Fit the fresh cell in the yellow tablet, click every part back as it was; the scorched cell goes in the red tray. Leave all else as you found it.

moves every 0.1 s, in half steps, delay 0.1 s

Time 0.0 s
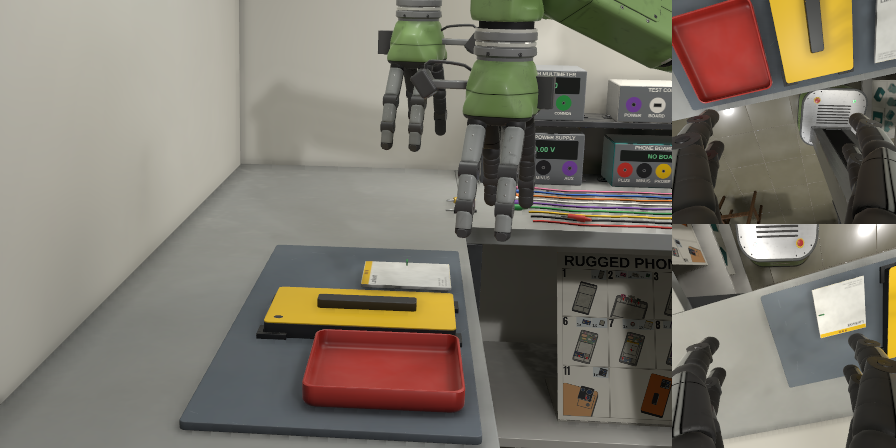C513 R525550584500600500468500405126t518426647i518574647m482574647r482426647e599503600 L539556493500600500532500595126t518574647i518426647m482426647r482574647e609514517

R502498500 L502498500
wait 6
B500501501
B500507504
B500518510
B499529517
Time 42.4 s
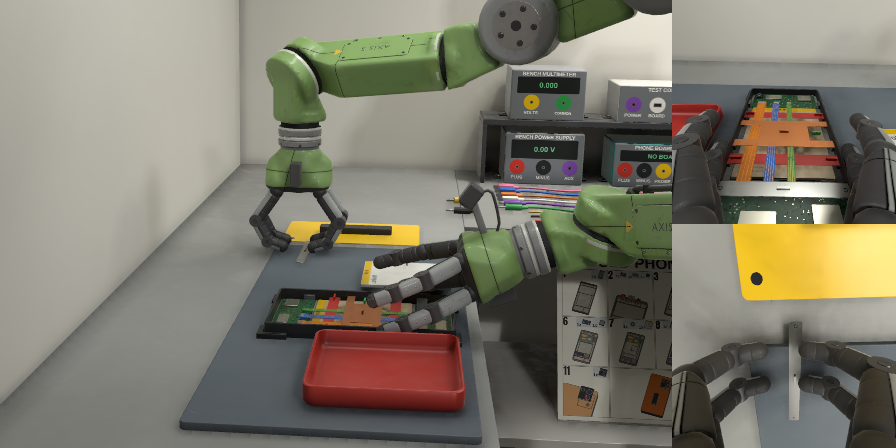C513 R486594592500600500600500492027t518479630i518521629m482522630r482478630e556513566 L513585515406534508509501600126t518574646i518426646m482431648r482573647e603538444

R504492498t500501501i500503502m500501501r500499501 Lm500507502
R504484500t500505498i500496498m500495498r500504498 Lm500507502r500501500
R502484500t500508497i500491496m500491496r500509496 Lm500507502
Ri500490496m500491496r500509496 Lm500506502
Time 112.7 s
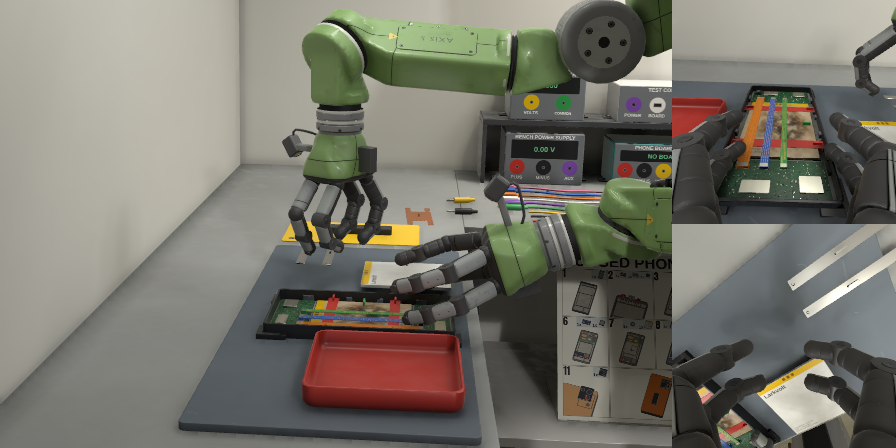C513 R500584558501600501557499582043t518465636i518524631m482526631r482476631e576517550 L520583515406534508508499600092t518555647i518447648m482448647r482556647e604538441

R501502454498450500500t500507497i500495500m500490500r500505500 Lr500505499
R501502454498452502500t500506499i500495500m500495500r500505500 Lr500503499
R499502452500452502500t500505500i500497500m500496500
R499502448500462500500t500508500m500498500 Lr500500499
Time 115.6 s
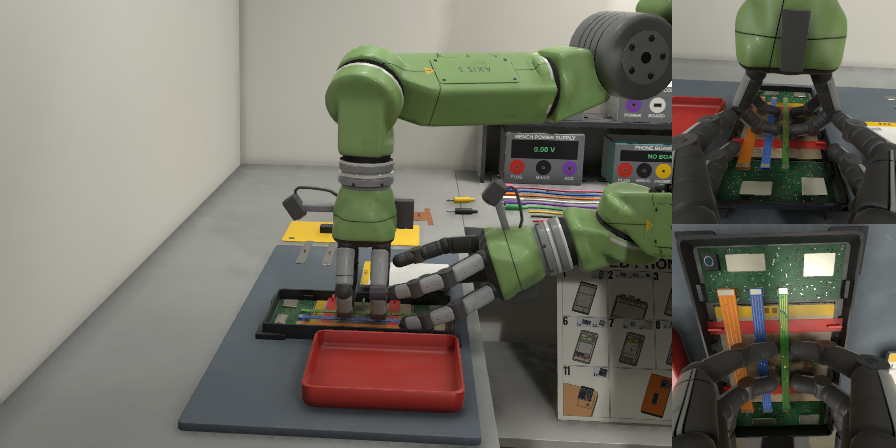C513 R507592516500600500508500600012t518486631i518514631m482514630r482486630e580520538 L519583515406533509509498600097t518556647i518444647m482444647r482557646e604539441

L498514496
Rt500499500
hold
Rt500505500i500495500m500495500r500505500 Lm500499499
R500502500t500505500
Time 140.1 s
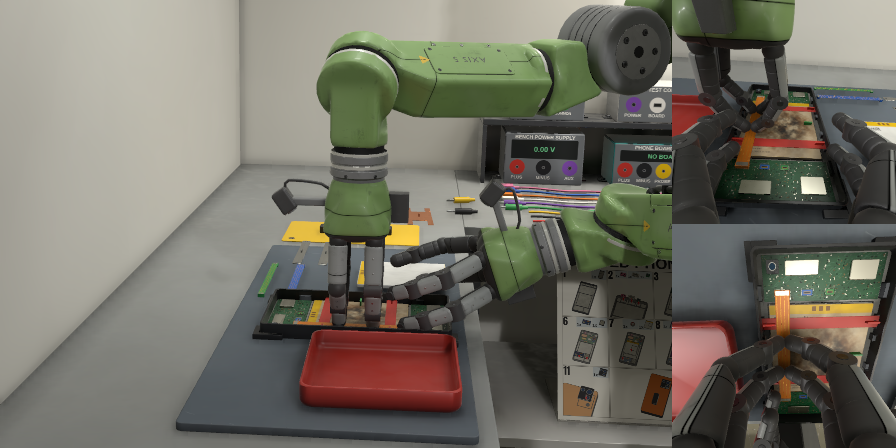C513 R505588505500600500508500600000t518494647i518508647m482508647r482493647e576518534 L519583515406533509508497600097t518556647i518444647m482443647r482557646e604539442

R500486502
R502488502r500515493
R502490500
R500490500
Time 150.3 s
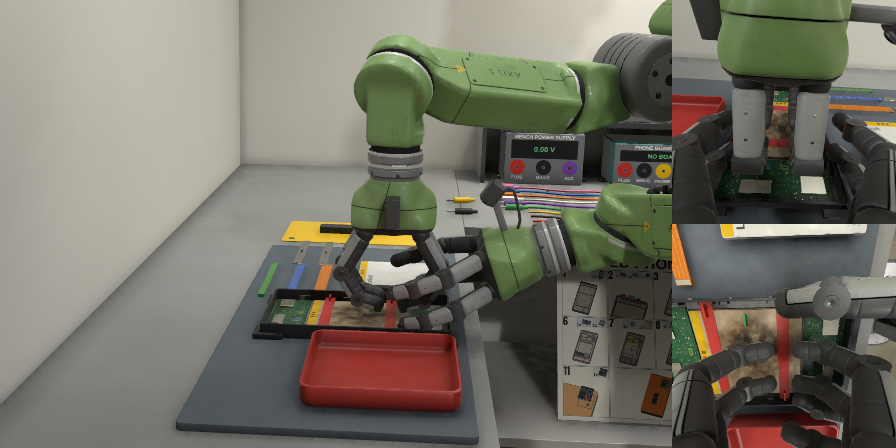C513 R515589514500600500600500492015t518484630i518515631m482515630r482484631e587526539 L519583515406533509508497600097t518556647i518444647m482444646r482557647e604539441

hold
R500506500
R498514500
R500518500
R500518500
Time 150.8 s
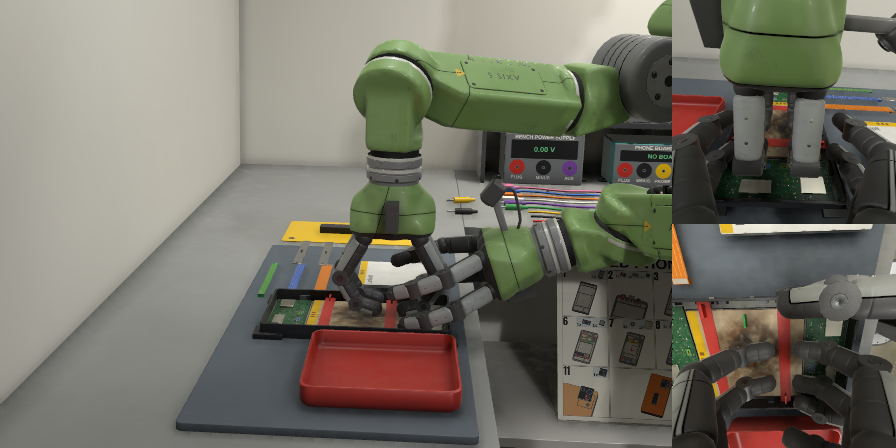C513 R514591514500600500600500492015t518485630i518515631m482515630r482484631e587527539 L519583515406533509508497600097t518556647i518444647m482443647r482556647e604539441

Lr500499500
R500504500 Lm500499500
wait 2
Rt500505500i500495500m500496500r500505500
R500504502
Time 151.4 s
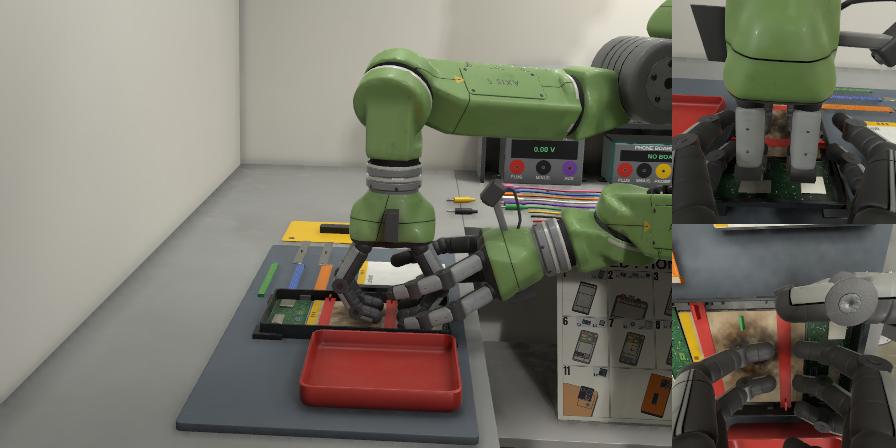C513 R514592514500600500600500492015t518485630i518515631m482515630r482484631e587527539 L519583515406533509508497600097t518556647i518444647m482443647r482556646e604539441

Rt500504500i500495500m500496500r500505500
Rt500503500i500498500m500495500r500505500
Rt500498500i500501500m500501500r500505500
Rt500502498i500494497m500495497r500505497
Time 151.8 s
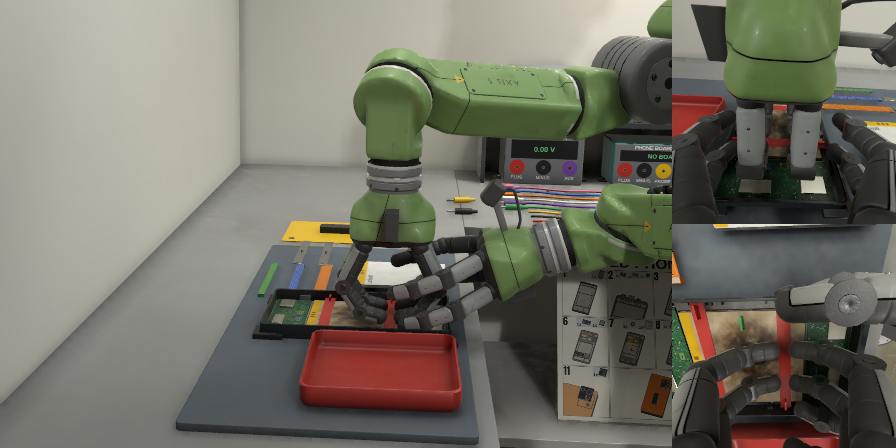C513 R514592514500600500600500492008t518489630i518513631m482512631r482490631e587527539 L519583515406533509508497600097t518556647i518444647m482443647r482556646e604539441

Rt500508494i500484490m500485490r500515490
Rt500514490i500476483m500476483r500522483
R500500502t500515489i500474481m500474481r500525481
R500498502
R500494500 Lr500499501
R500490500r500525480
R498488502t500505497
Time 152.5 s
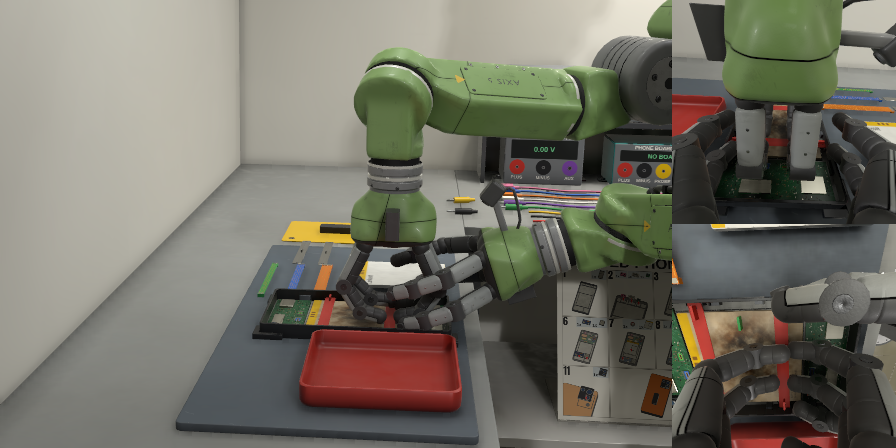C513 R515591514500600500600500492000t518498624i518510630m482510630r482488631e587527539 L519583515406533509508497600097t518556647i518444647m482443647r482557647e604539441

R498490502i500477482r500527479
R498490500i500478483m500478484
R500490500t500512494i500480486m500493504r500522482
R500492500i500479486m500499511r500518485
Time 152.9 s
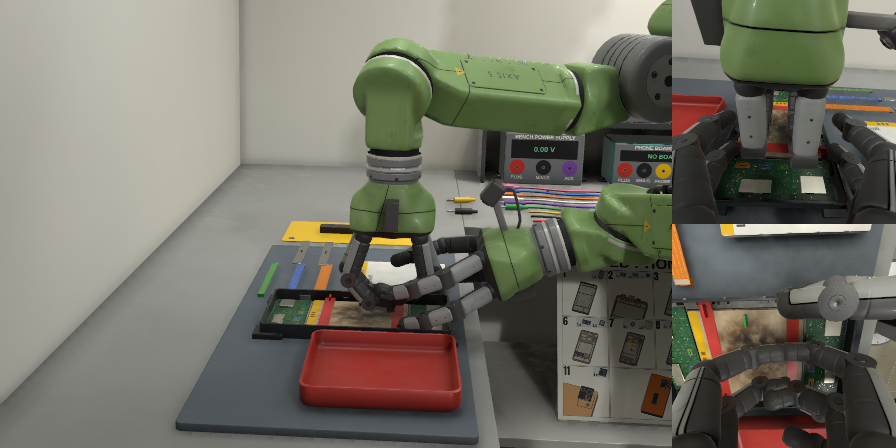C513 R514590514500600500600500492000t518496626i518504627m482489611r482499627e587527539 L519583515406533509508497600097t518556647i518444647m482443647r482557647e604539441

R500494500t500513493i500478485m500499509r500519484
Rt500511494i500481487m500501508r500517485
Rt500508496i500486491m500505510r500512489 Lm500500499
Rt500503498i500492495m500509512r500507494 L500500500500500500500
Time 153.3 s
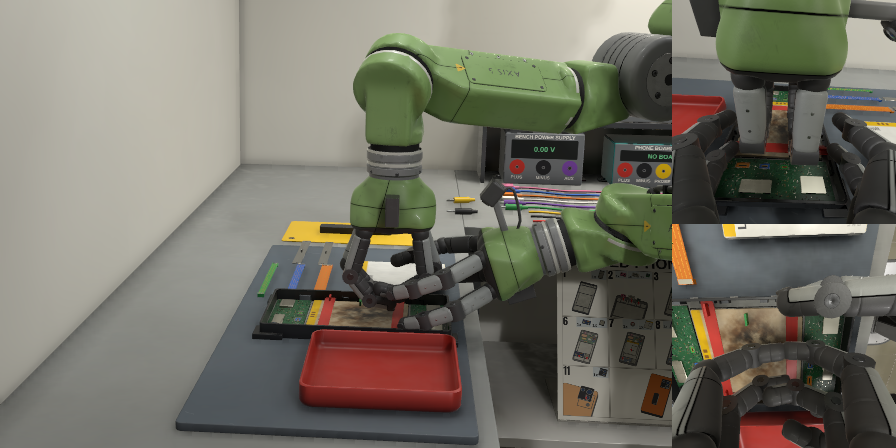C513 R514589514500600500600500492000t518496628i518505629m482489615r482499630e587526539 L519583515406533509508497600097t518556647i518444647m482443647r482557647e604539441

Rt500499501i500498499m500513514r500501498
Rt500498501i500500499m500514514r500500498 Lm500499500
hold
hold
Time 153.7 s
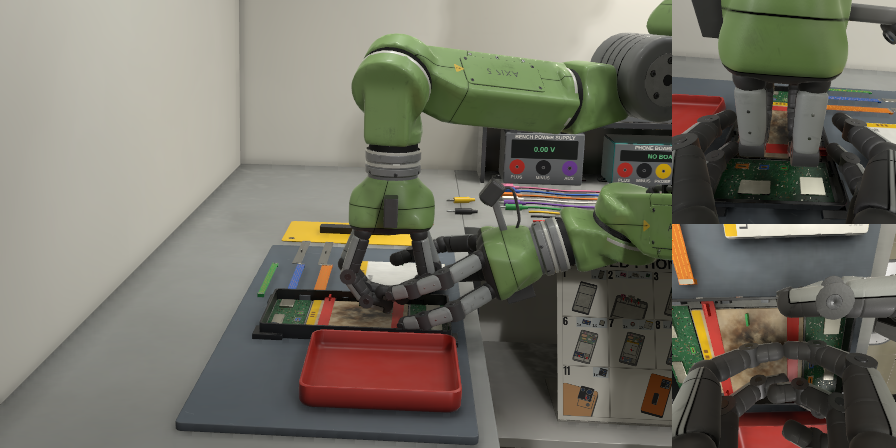C513 R514589514500600500600500492000t518493629i518507630m482493619r482496633e587526539 L519583515406533509508496600097t518556647i518444647m482443646r482556647e604539441

R508502500 L504494498496500500500t500502500i500498500m500498501r500502500
R512504500t500498500i500501500m500510510r500502496 L506490494494500500500t500508500i500492500m500492501r500509500
R512504500t500493500i500507500m500515510r500496496 L510492492492500500500t500513500i500487500m500488500r500517499
R512502498t500490501i500511501m500519510r500492497 L512496488492500498500t500514500i500485500m500483499r500516499
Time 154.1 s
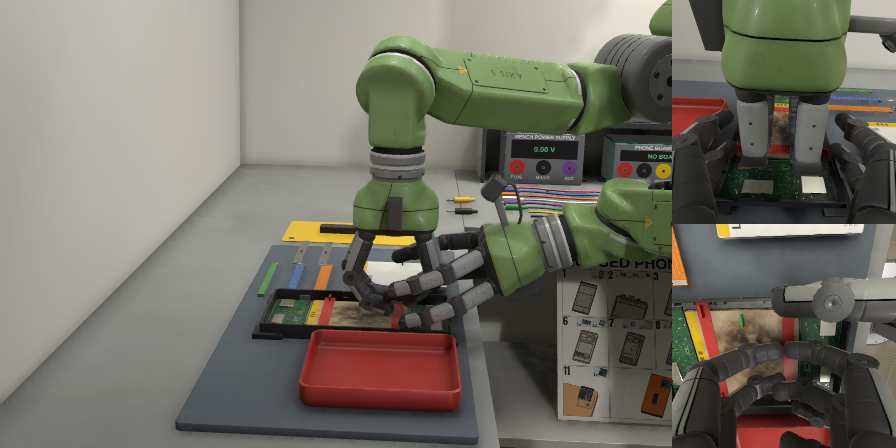C513 R515589514500600500600500492000t518492630i518507630m482497622r482492634e588527539 L519582515406533509509498600108t518562647i518438647m482439647r482562647e604539441

Rr500494497 L510498492m500489499r500509499
R504502500i500505501r500495499 Lt500504500m500496500r500502500
Ri500501500
Rt500501500
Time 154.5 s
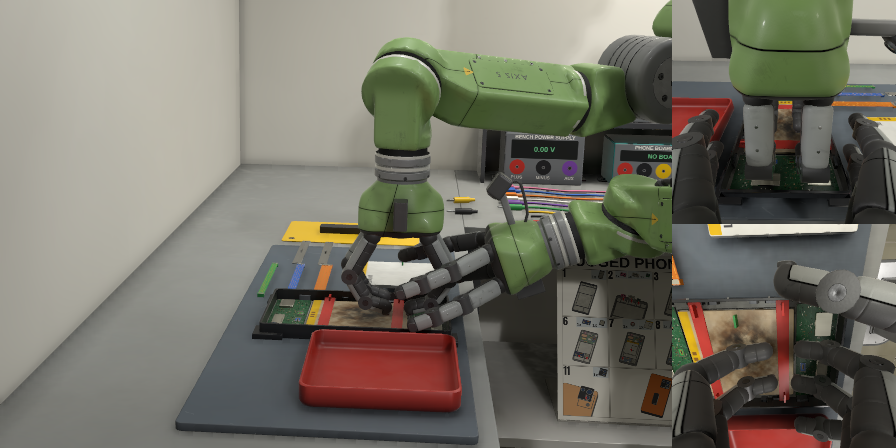C513 R517590514500600500600500492019t518483630i518517631m482514630r482485631e589527540 L521582513406535508509501600126t518574647i518426647m482425646r482574646e605539439

Rm500501500
Ri500499500
hold
Rt501501500i500499500
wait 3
R504498500
hold
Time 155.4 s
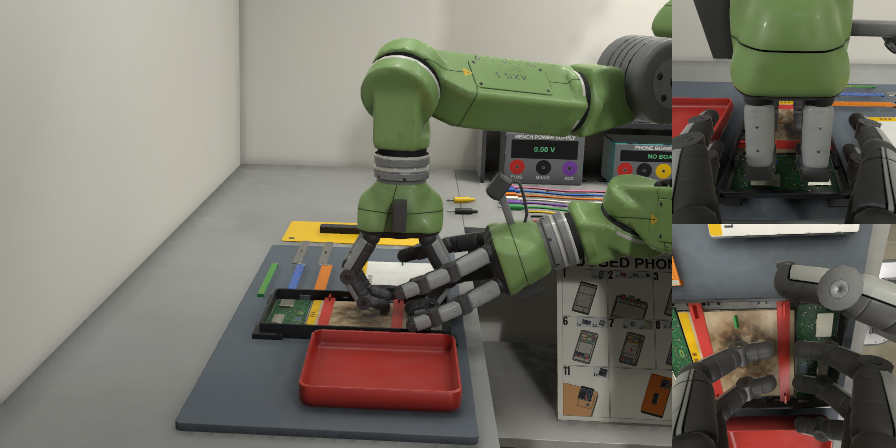C513 R516590514500600500600500492016t519485630i518516631m482515631r482485631e589527540 L521582514406535508509501600126t518574647i518426647m482426647r482574646e604539439

hold
hold
R502504498
R502512498502502500500
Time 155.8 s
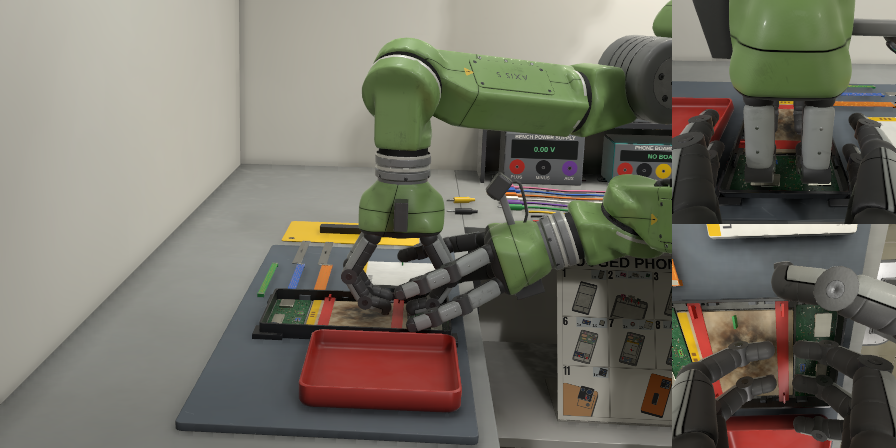C513 R517590514500600500600500492015t519485630i518516631m482515631r482485631e589527540 L521582514406535508509501600126t518574647i518426647m482426647r482574646e604539439

R502514498
R504512500
R504508500
hold
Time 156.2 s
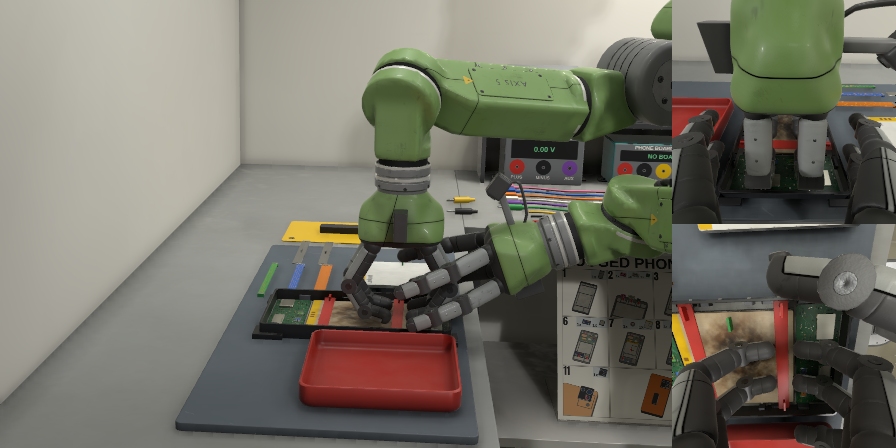C513 R517592514500600501600500491015t519485630i518516631m482515631r482485630e589528540 L521582513406535508509501600126t518574647i518426647m482426647r482574646e604539439

hold
Rt500502501i500497500m500497500r500502501
R502504500t500504500i500495500m500495500r500504500
Rt500504500i500495500m500499500r500505500
Rt500504500i500500499m500500499r500505500
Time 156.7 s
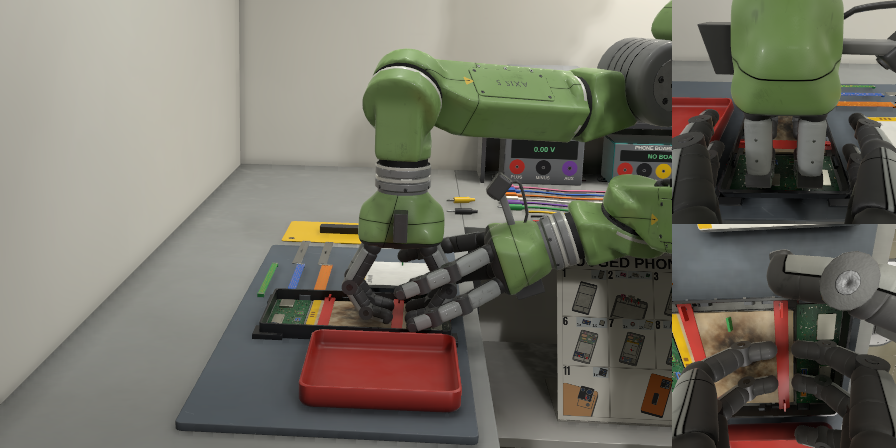C513 R517593514500600500600500491011t519488630i518514632m482514631r482487630e589528540 L521582514406534508509501600126t518574647i518426647m482426647r482574646e604539439

Rr500504501
R502502500500500500500t500503501r500504501
R502498500t500503501r500504501
R504492500t500503501r500504501
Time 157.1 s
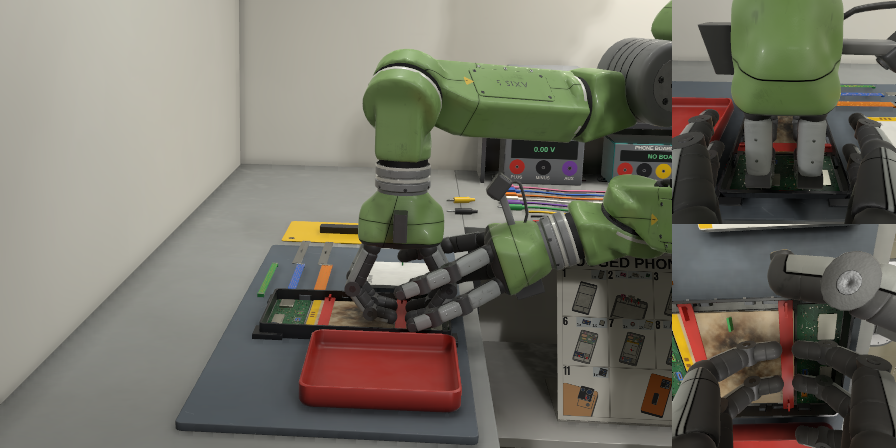C513 R517592514500600501600500491008t519492630i518515631m482515631r482492630e589528540 L521582514406535508509501600126t518574647i518426647m482426647r482574646e604539439

R504488500t500504500r500501500
R502484500t500500499i500497499m500497499r500502499
R502484500t500501497i500493497m500494497r500505496
R502484500
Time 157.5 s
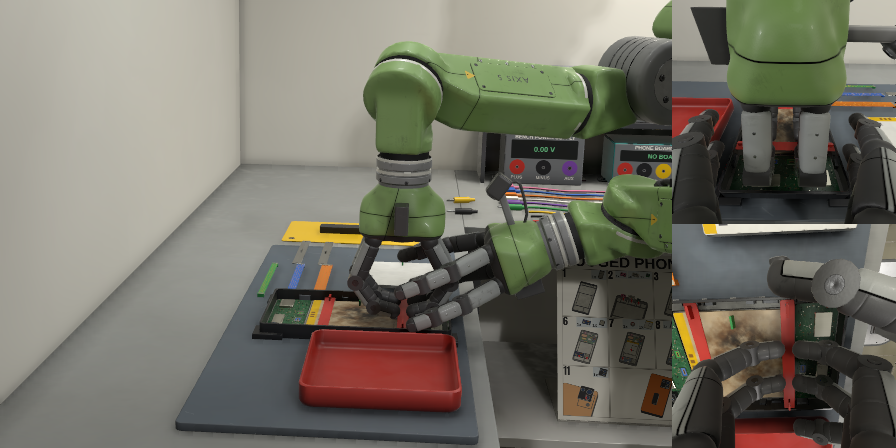C513 R517590514500600500600500491006t519493631i518515631m482515631r482494631e589527540 L521582514406535508509501600126t518574647i518426647m482426647r482574646e604539439

R500486500i500496498
R500488500
hold
hold
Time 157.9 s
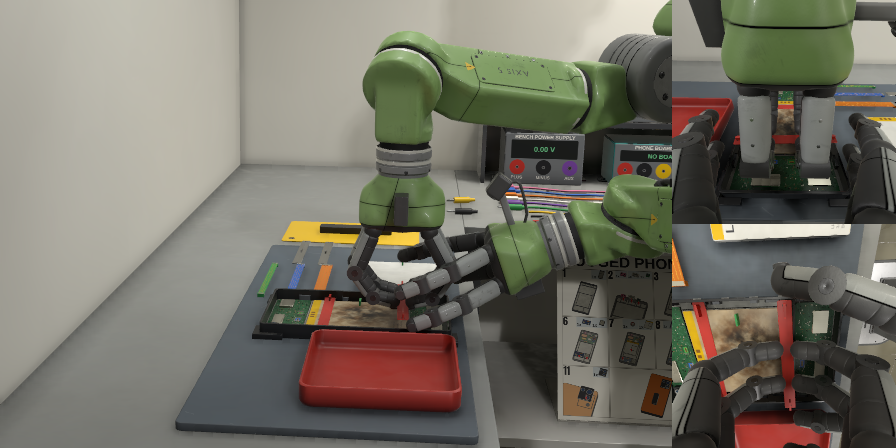C513 R517588514500600500600500491005t519492630i518514630m482515630r482494630e589527540 L521582514406535508509501600126t518574647i518426647m482426647r482574646e604539439

hold
R478496502
R450488509
R429470528
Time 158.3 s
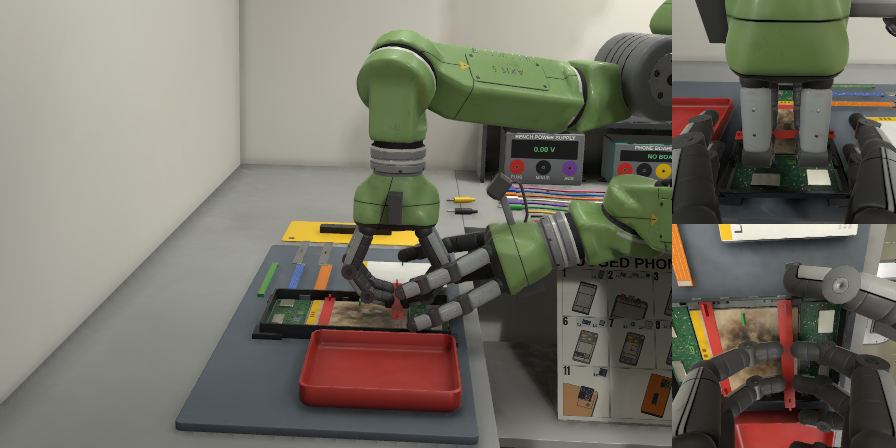C513 R514587514500600501600500491005t519492630i518514630m482515630r482494630e588526539 L521582514406534508509501600126t518574647i518426647m482426647r482574646e604539439

R429454552
R458464591
R493486624500498502500
R517502640
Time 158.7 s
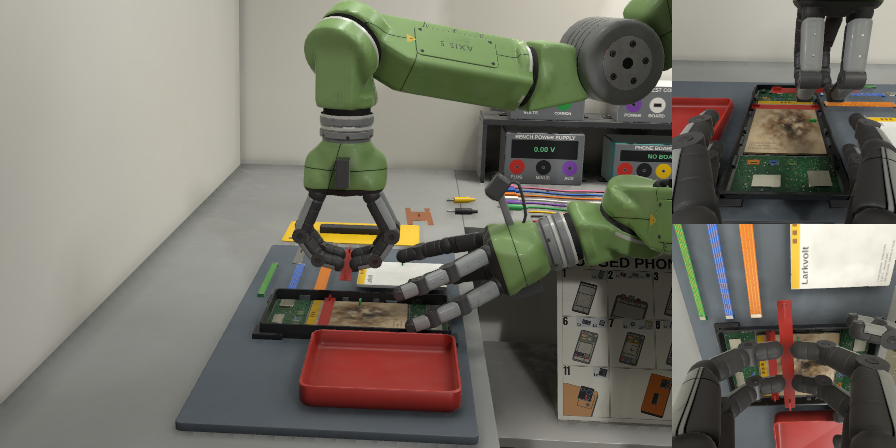C513 R502581528500600500600500491005t519492630i518514630m482515630r482494630e577522540 L520582513407535508509501600126t518574647i518426647m482426647r482574646e604539439

R519504640
R519512638
R517516636
R515518632
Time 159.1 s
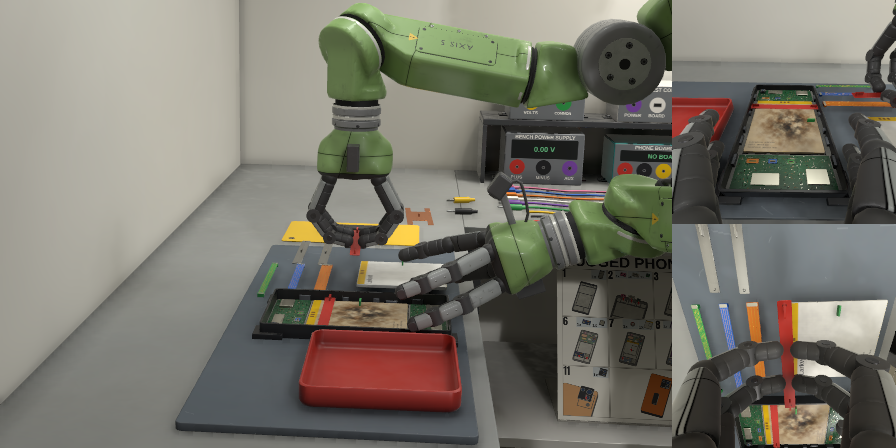C513 R505582558499600499600501492005t519492630i518514630m482515630r482494630e582523549 L521582514406534508509501600126t518574647i518426647m482426647r482574646e605539439

R513520624
R514526602
R512534574
R507536540
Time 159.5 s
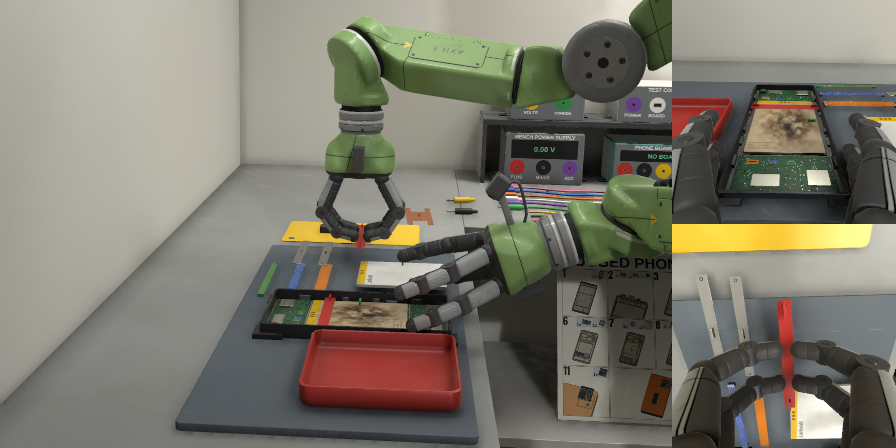C513 R507588582500600499600500492005t519492630i518514630m482515630r482494630e581523556 L521582514406535508509501600126t518574647i518426647m482426647r482574646e604539439

R504534512
R500524500
R500516496
R500510498
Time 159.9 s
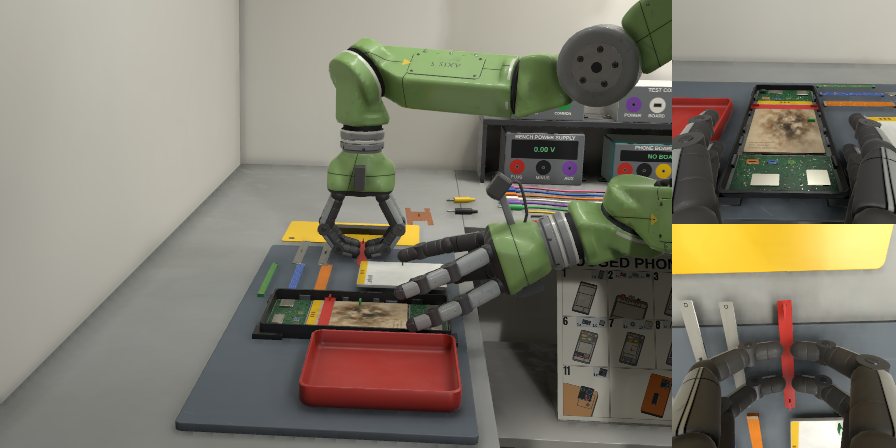C513 R507594585500600500600500492005t519492630i518514630m482515630r482494630e580525558 L521582514406535508509501600126t518574647i518426647m482426647r482574646e604539439

R502510498
R502512498
hold
hold
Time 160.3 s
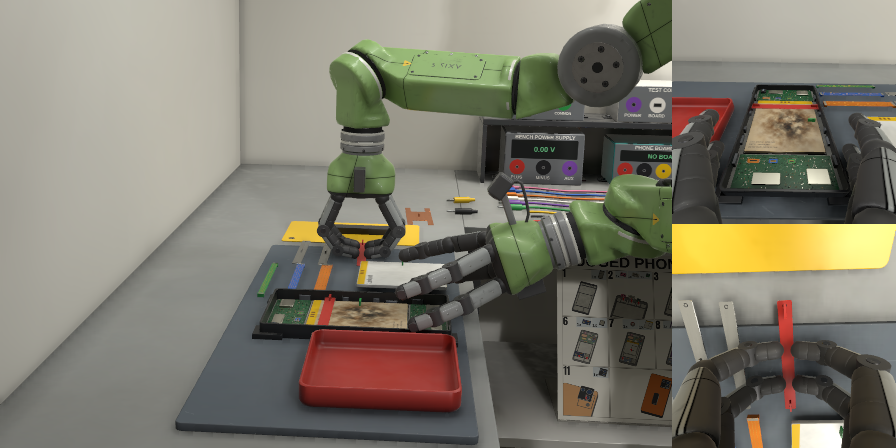C513 R507594585499600500600501492006t519493630i518514630m482515629r482494630e579525558 L521582513406534508509501600126t518574647i518426647m482426647r482574646e604539439

R502510498t500501500i500498500m500497499r500502499 L474508503
Rt500500501i500499500m500499500r500500501 L450516505502498502500
R502508498t500499500i500501500m500501500r500499500 L444518505
Rt500498500i500502500m500502500r500498500 L454514505
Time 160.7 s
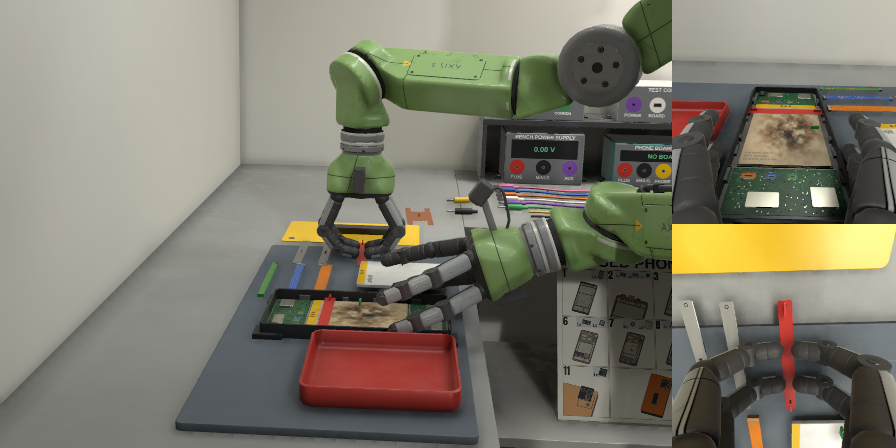C513 R507594585499600501600501492006t519493630i518514629m482516629r482494630e579525558 L514584514406534507508500600126t518574647i518426647m482426647r482574646e604539442

Rt500496500i500503500m500503500r500497500 L472508501
Rt500495501i500504501m500504501r500495501
Rt500487502i500510502m500510502r500485502 L500502498
Rt500486502i500512502m500512502r500483502 Lr500497502
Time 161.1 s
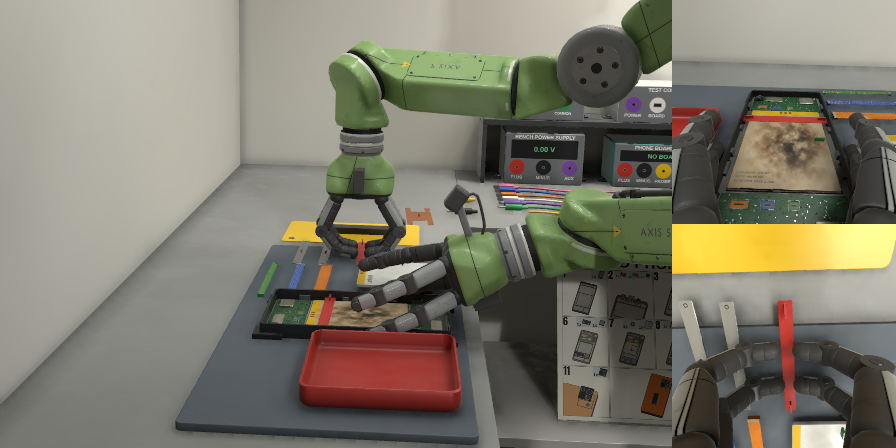C513 R507595585499600501600501492010t519490629i518516628m482517628r482492628e579525558 L509585514406534507508500600126t518574647i518426647m482425646r482577645e603540446

R504502498t500487503i500512503m500512503r500484502 Lr500496502
R504496498t499491502i500509503m500509503r500488502 L500502500500500500500m500501500r500495502
R504488498i500507503m500507503 Lr500494502
R504484498t500502500i500497501m500497501r500502501 Lm500502501
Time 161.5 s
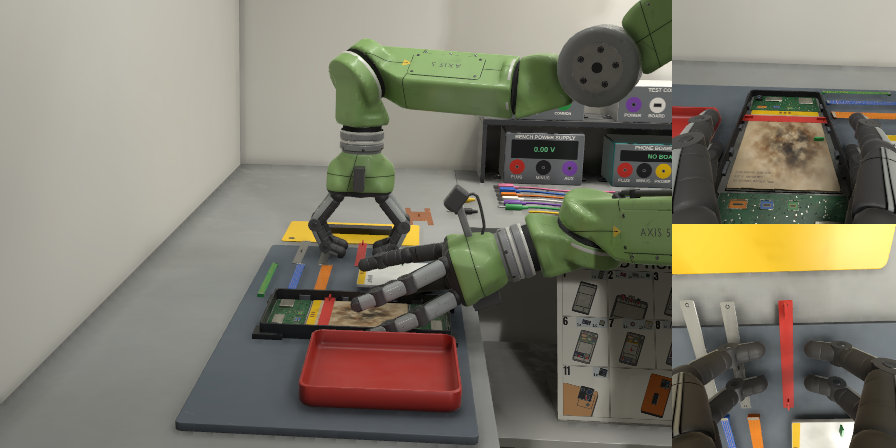C513 R507594585499600500600501492036t518475631i518527631m482528631r482474631e579525558 L509586515406534507508500600126t518574647i518426647m482425646r482576646e603540446

R502486498t500505500r500504500 Lr500495502
Rt500505500i500494499m500494499r500505500
Ri500495499m500494499r500504500 Lm500504501
Rt500499499i500497498m500497498r500503498
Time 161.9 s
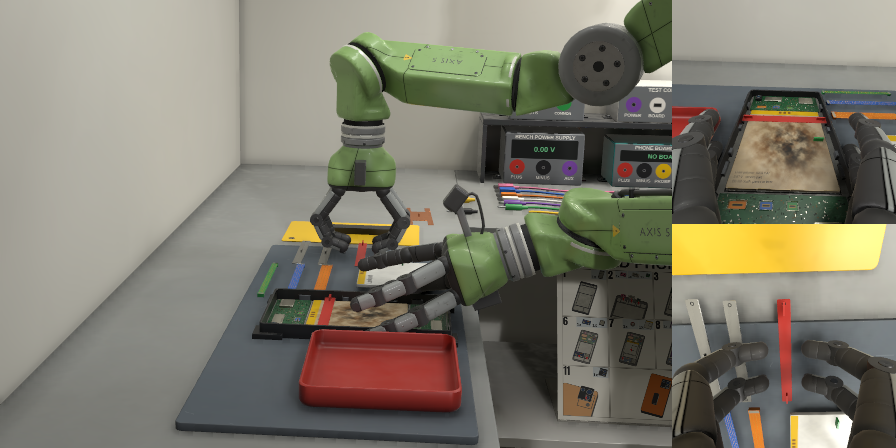C513 R508592585499600500600501492028t518479631i518523631m482524631r482478631e580524558 L509585515406534507508500600126t518574647i518426647m482424646r482575646e603540446

Rt500501498i500494497m500495497r500505497 Lm500504501
Rt500501500i500499500m500498500r500501500
R500488494t500505498i500491497m500491497r500509497 Lt500495500i500506500m500502501r500498501
R496470486t500503501i500497502m500497502r500503502 L502500496t500489500i500512500m500501501r500499501
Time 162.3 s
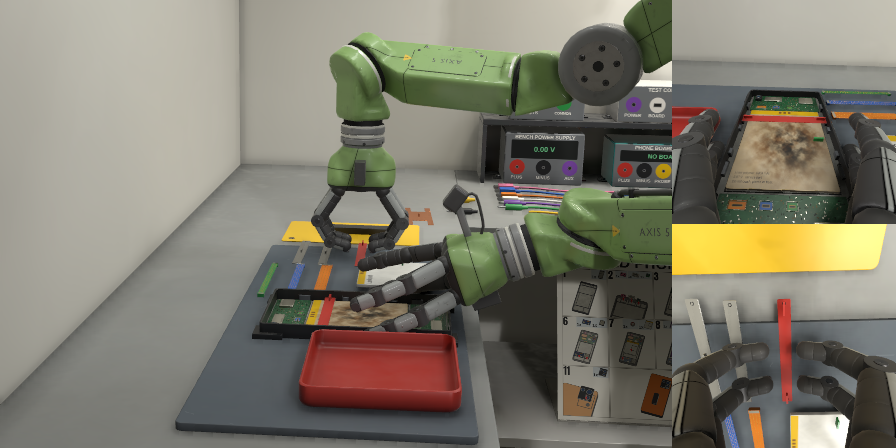C513 R508592585500600500600500492023t518480630i518519629m482520629r482481629e580524558 L509586515406534507508500600126t518574647i518426647m482426646r482575646e603540446

R487460460t500503501m500497502 Lt500489499
R474464423t500504499i500493498m500494498r500506498 Lt500491500i500509499r500498501
R464474393t500514492i500479487m500479487r500521487 L502502498t500494500i500503499m500501500
R461478379t500501500i500498499m500497499r500502499 Lt500495500i500503499
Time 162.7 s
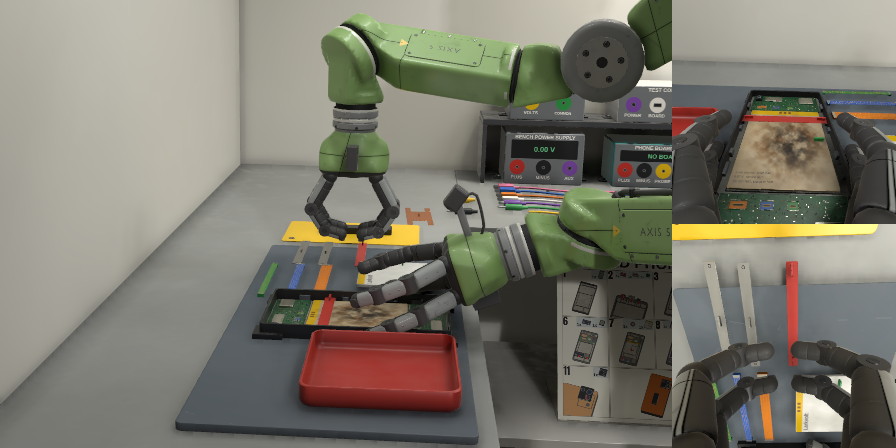C513 R504585574499600501600501492009t518486629i518511629m482512628r482489628e579523555 L509585515406534507508500600104t518560647i518440647m482426646r482577646e603540445

R461482375t500496504i500509505m500508505r500492505 Lt500501501i500506501m500509503r500489504
R463484373t500494504i500511506 Lt500487503i500532501m500535507r500463508
R467486371e467486461 Lt500466500i500557490m500565501r500433502
R475490371e471486459 Lt500452492i500567474m500584487r500414487
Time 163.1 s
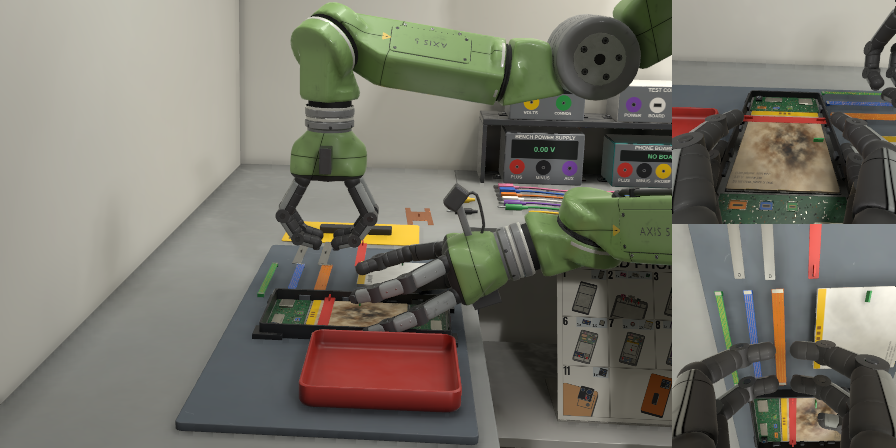C513 R495581544500600501600500492014t518485631i518515630m482515630r482486631e572521546 L509585515406534507508500600055t518542650i518471647m482432648r482569648e603540446

R483496374r500499500e475488457 Li500545478m500583486
R491502382 Lt500489497i500511498m500578489r500421490
R502514404 Lt500541503i500440516m500513498r500487498
R515532436 Li500440514m500515497r500484497
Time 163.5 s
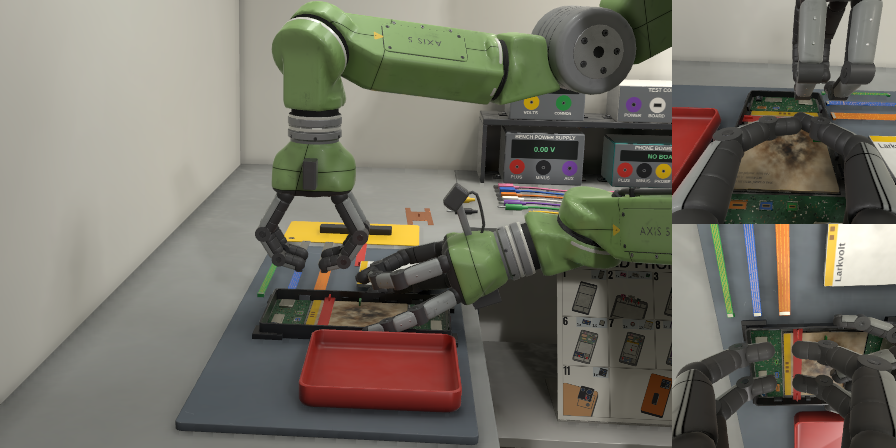C513 R493581522500600501600500492015t518485630i518515631m482516631r482485631e568519539 L509585515406534507508500600000t518518645i518505634m482433648r482568648e603540446

R523538466 Li500448506m500517497r500481497
R524532487 Lm500519499r500478499
R518518496 Lm500521500r500476500
Lm500523502r500474502
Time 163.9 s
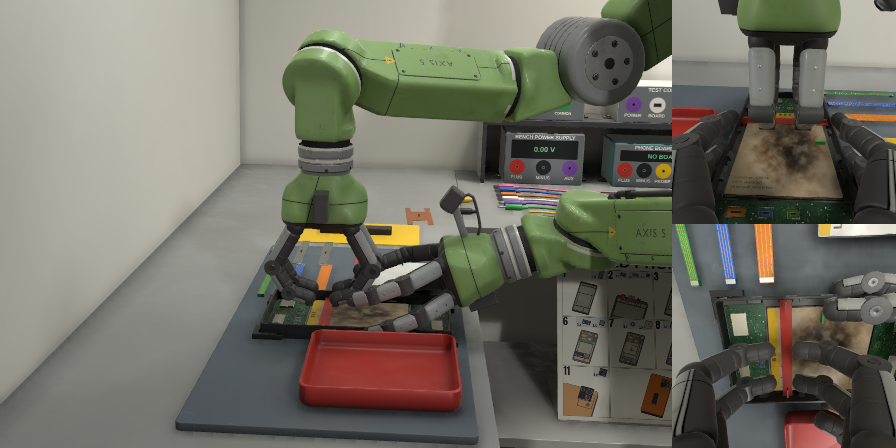C513 R496588515500600501600500492015t518485630i518515631m482516631r482485631e571522536 L508586515406534507507500600095t518556647i518445647m482433642r482569642e602540446

R504500500 Lm500525503r500471503
Lm500528503r500469503
Lm500530504r500467504
R504502500 L508502498m500532504r500464504
R504510500 L508504496m500534503r500462503
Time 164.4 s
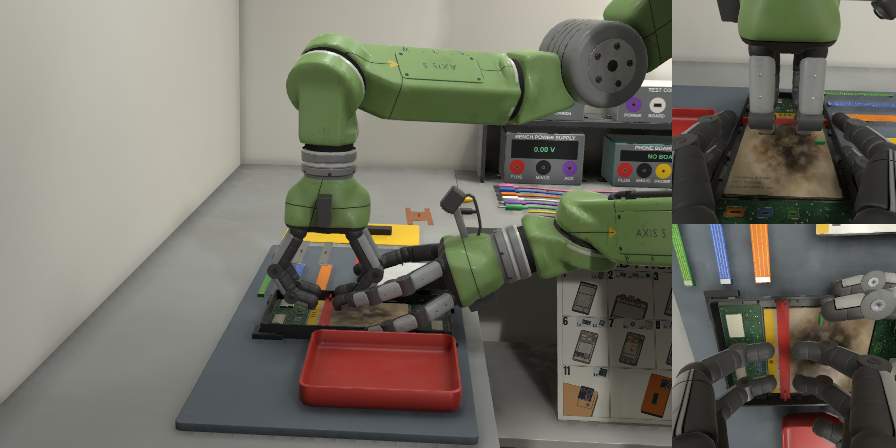C513 R497589515500600500600500492015t518485630i518515631m482516631r482485631e572522536 L508586515406533507507500600097t518556647i518444647m482433643r482569642e602540446

R502516498 L506508496m500536503r500460503
R500516498 L504512496m500539503r500458502
R500512500 L504516496m500541503r500455502
R500506500500500500500 L502518494m500544502r500454501
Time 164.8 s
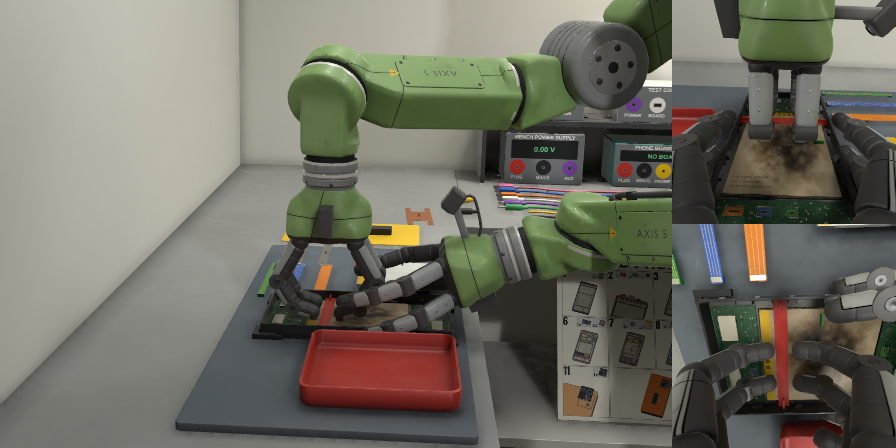C513 R497592515500600500600500492015t518485630i518515631m482516631r482485631e571523536 L508586515406533507508500600097t518556647i518444647m482432643r482567643e602540446

L502520494m500546502r500452501
Lm500549502r500450500
Lm500551501r500449500
Lm500553501r500449499
Lm500553500
Lm500554500
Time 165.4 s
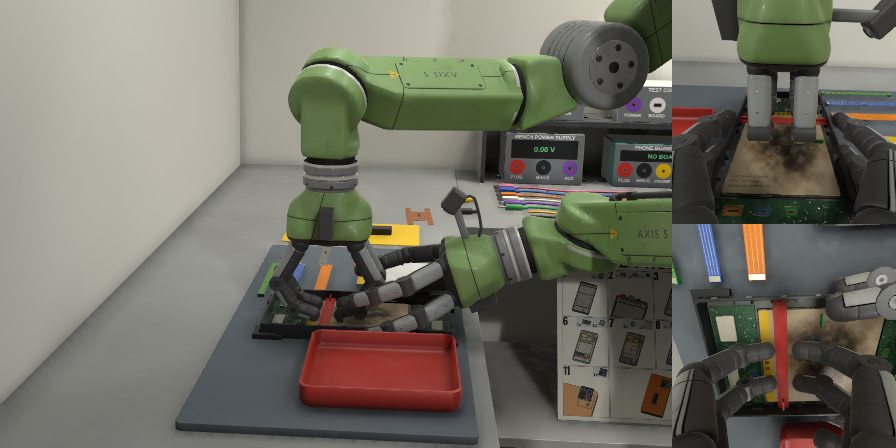C513 R497592515500600500600500492015t518485630i518515631m482516631r482485631e571523536 L508586515406533508508500600097t518556647i518444647m482431643r482566644e602540447

hold
Rt500501500m500499500
Rt500505500i500495500m500495500r500505500
hold
R500504502t500501500i500495500m500495500r500505500
Rt500498500i500495500m500495500r500499500
Ri500498500m500495500r500499500
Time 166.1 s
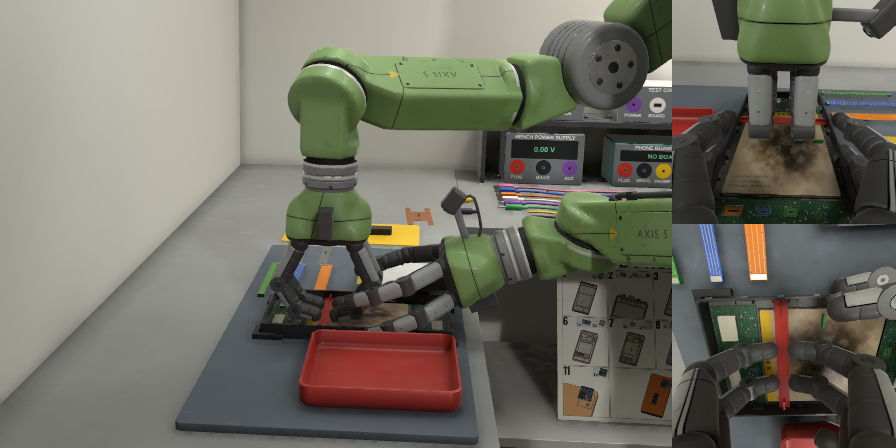C513 R497592515499600500600501492007t518488631i518511631m482511631r482488631e571523536 L508586515406533508508500600097t518556647i518444647m482431643r482566644e602540447

Rt500504498i500494497m500494497r500507497
Rt500512493i500486490m500486490r500518490
R498504502t500517488i500478482m500478482r500526481
R500502502t501518487i500476480m500476480r500527480
R500498500
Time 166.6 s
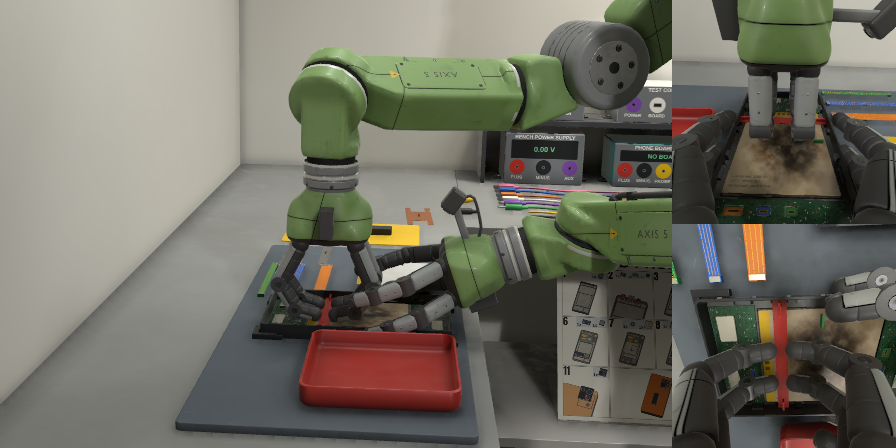C513 R497592515500600500600500492006t518487631i518509631m482509631r482487631e571523536 L508586515406533508508500600097t518556647i518444647m482431643r482567644e602540447

R500496500
R500492502
R500490502
R498490500
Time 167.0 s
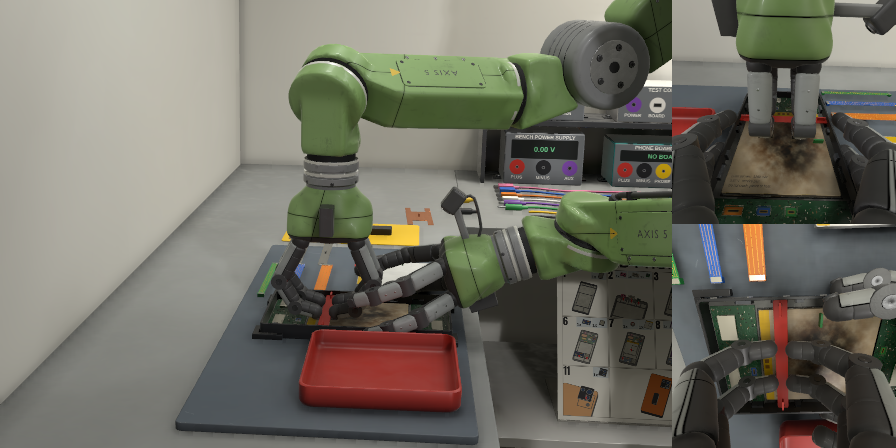C513 R497591515500600500600500492007t520487631i518510631m482509631r482487631e571523536 L508586515406533508508500600097t518556647i518444647m482431643r482567644e602540447

R498490500
R498490500
R498490502
R498492502
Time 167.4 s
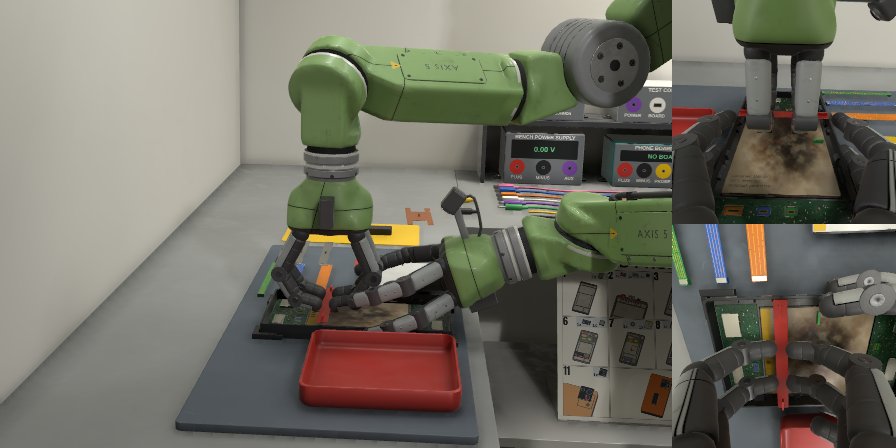C513 R497589515500600500600500492007t520487631i518510631m482509631r482487631e571522536 L508586515406533508508500600097t518556647i518444647m482431643r482567644e602540447

hold
R500500500
hold
R500500500
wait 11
Rt498518487i501475480m501476480r501527480
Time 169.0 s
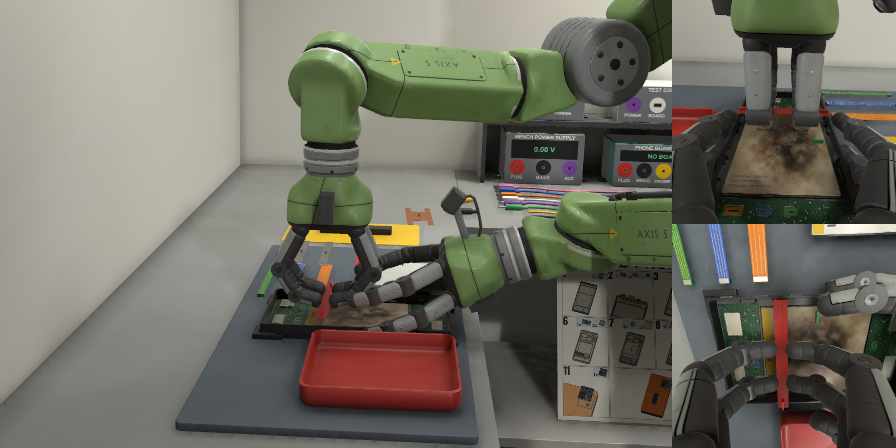C513 R497588515500600500600500492007t520487631i518510631m482509631r482487631e571522536 L508586515406533508508500600097t518556647i518444647m482431643r482567644e602540447

Ri501475480m501476481r501527480
Ri501475480m501476481r501527480
R492492504t501508495i500486490m500480486r500522485 L502516494t500509500i500491500m500546504r500456504
R480472510t501507497i500488493m500488493r500514493 L502512496t500515500i500486500m500540508r500463508
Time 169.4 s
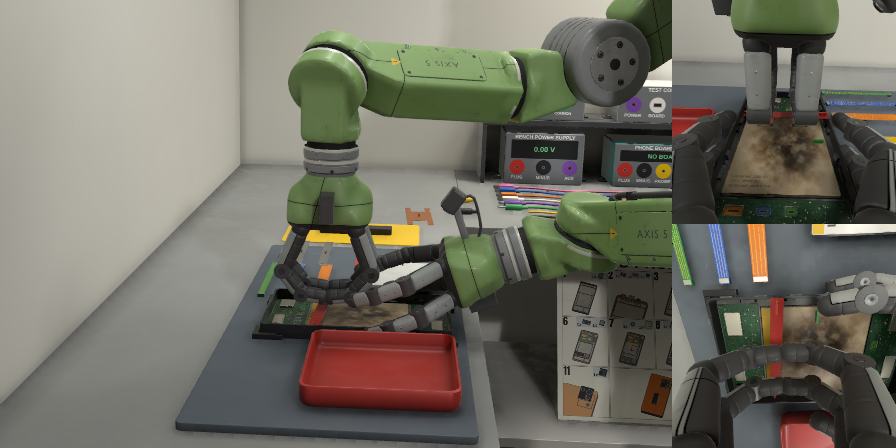C513 R497588515500600500600500492000t517493627i518504627m482504627r482493627e571522536 L508586515406533508508500600097t518557647i518443647m482431644r482567644e602540447

R475460533t501496503i500502503m500502503r500498503 L502506498t500515500i500485500m500534511r500468510
R482466574t500501503i500500503m500500503r500502503 L500502500m500531510r500471509
R498480610t500503502r500503502 L498500500i500496500m500529509r500472508
R508492612 Lm500529508r500473507
